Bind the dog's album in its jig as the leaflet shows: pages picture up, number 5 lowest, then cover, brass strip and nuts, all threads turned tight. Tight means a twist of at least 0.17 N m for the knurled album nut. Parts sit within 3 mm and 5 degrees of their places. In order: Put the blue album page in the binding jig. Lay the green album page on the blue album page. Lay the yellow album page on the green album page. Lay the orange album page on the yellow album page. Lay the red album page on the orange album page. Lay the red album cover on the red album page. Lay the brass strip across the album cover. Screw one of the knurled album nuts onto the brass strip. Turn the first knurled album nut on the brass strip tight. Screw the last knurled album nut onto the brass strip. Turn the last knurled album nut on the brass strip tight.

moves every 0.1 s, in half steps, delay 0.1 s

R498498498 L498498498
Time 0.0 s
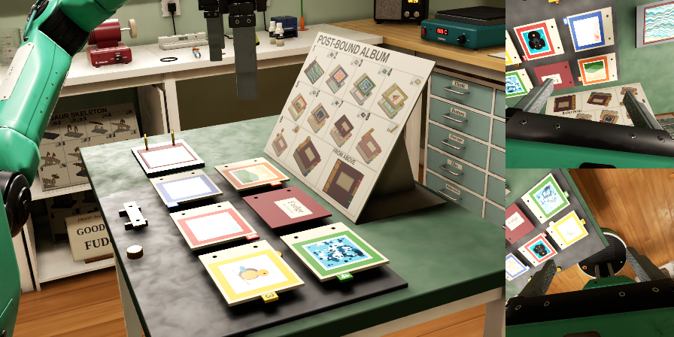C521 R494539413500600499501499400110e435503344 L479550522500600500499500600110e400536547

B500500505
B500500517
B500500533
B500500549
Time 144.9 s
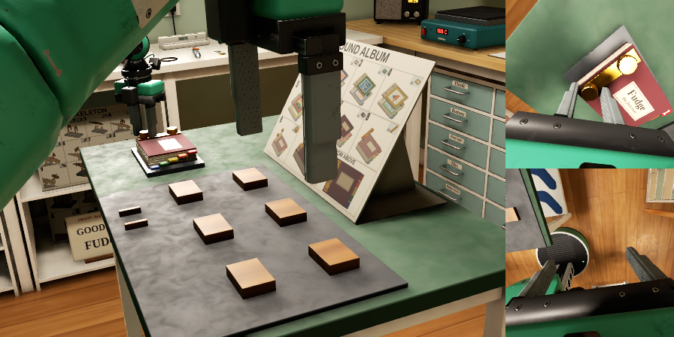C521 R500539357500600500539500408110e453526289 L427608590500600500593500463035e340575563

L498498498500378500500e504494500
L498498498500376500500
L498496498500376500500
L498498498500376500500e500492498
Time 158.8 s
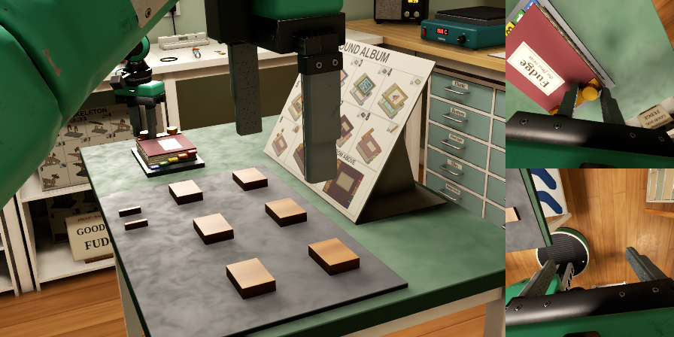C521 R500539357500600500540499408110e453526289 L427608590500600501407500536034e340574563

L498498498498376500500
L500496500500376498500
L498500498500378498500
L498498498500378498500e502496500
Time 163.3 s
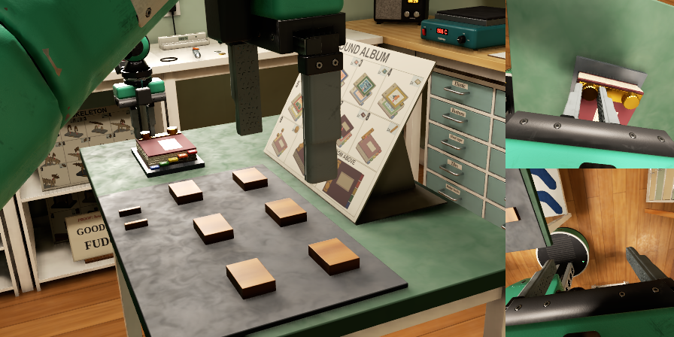C521 R500539357500600500539500408110e453526289 L426608590500600501591500541023e340575563

L500498498500518500500
L498498498500512500500
hold
hold
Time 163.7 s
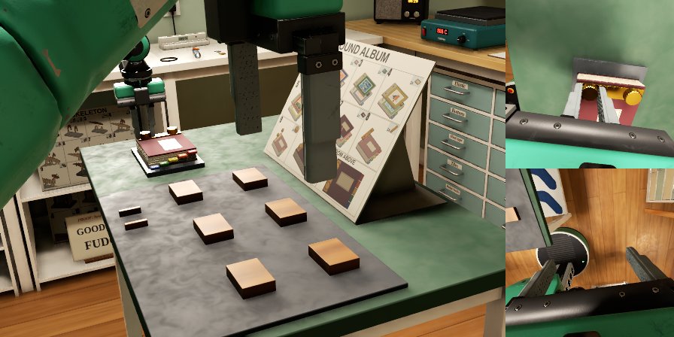C521 R500539357500600500540500408110e453526289 L426608590500600500595500531023e340575563

hold
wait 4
L498498498500516500500
L498498498500532500500
L498498498500540500500
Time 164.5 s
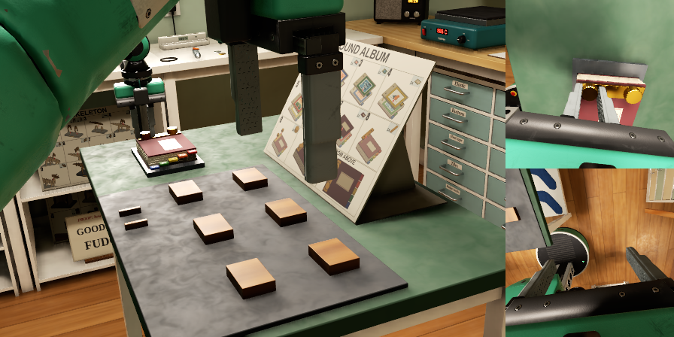C521 R500539357500600500540500408110e453526289 L426608590500600500597500524023e340575563

L498498498500538500500
L498498498500524500500
L498498498500490500500
hold
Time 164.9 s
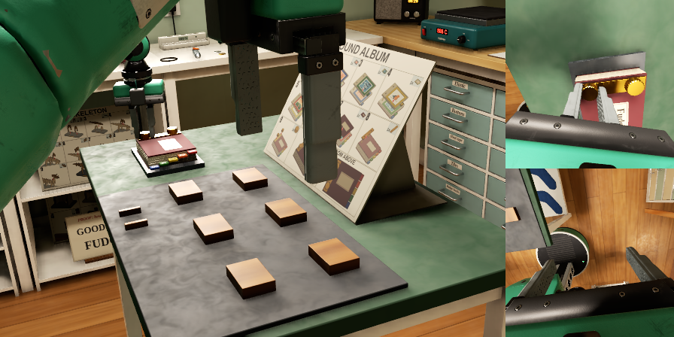C521 R500539357500600500540500408110e453526289 L426608590500600500600500506023e340575563

hold
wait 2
L498498500500498500527
hold
hold
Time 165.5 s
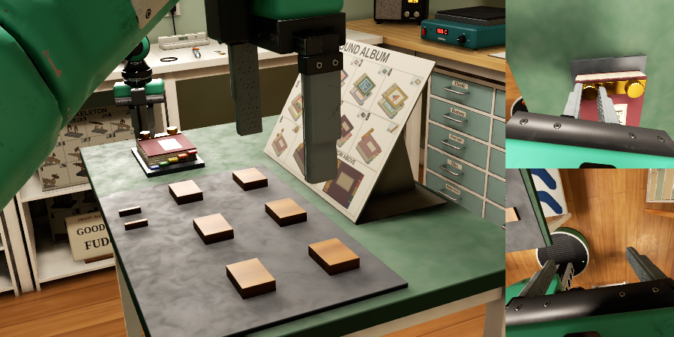C521 R500539357500600500539500408110e453526289 L426608590500600500599500512029e340575563

hold
L500488498
L500466498
L498444496
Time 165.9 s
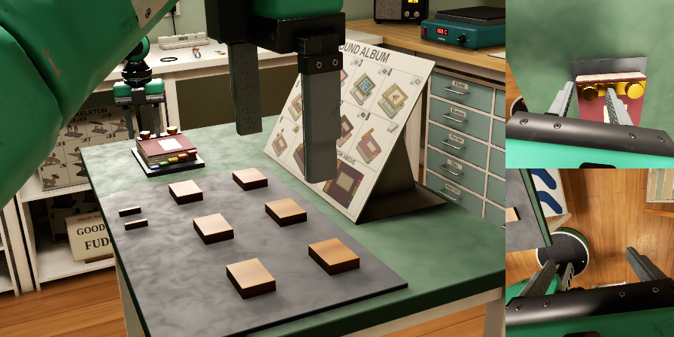C521 R500539357500600500540499408110e453526289 L426608590500600500599500512050e341575563

L499430494
L501416486e518464496
L502400474e523454494
L501396466e523454492
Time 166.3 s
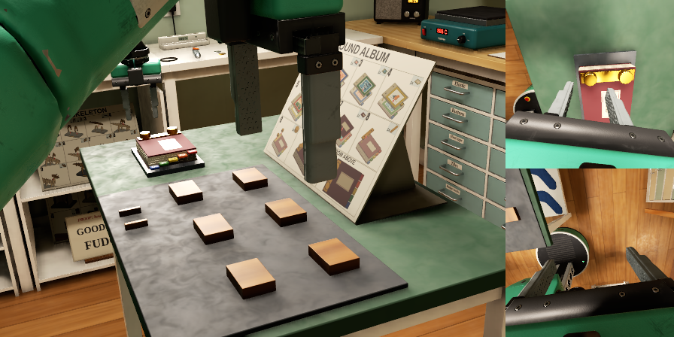C521 R500539357500600500539499408110e453526289 L427594589500600500599500512050e343570563

L501420466e517460491
L500450474e511470493
L499478486
hold
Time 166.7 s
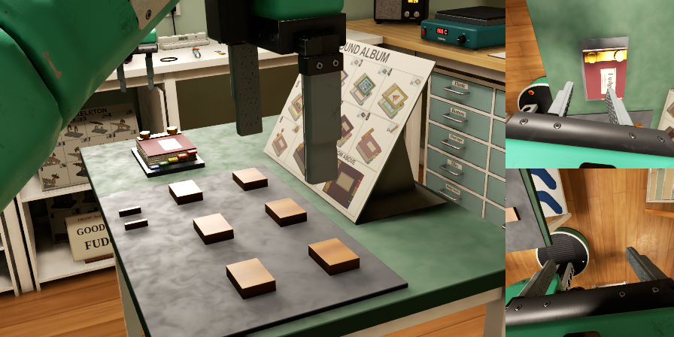C521 R500539357500600500539500408110e453526289 L427578583500600500599500512050e346562561

hold
hold
hold
hold
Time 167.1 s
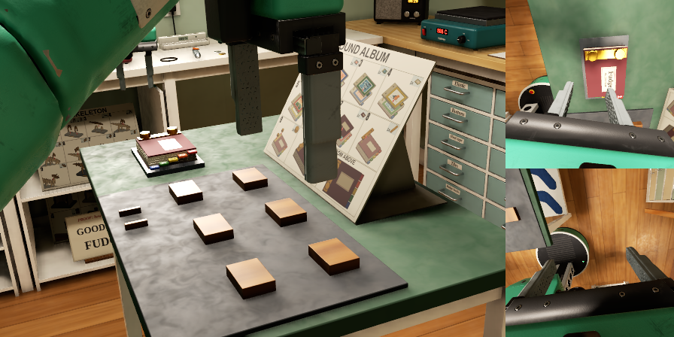C521 R500539357500600500540499408110e453526289 L427577582500600500599500512050e346562561

hold
hold
hold
hold
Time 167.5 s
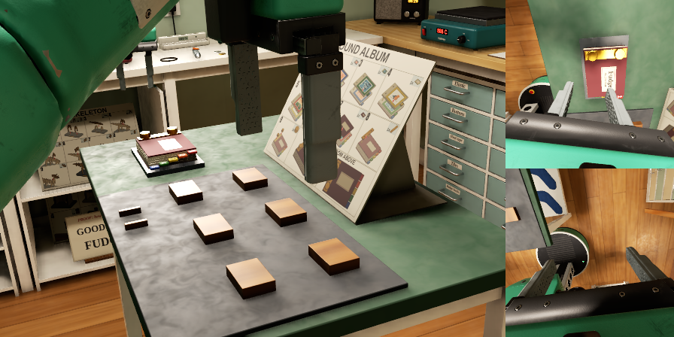C521 R500539357500600500540500408110e453526289 L427577582500600500599500512050e346562561

done
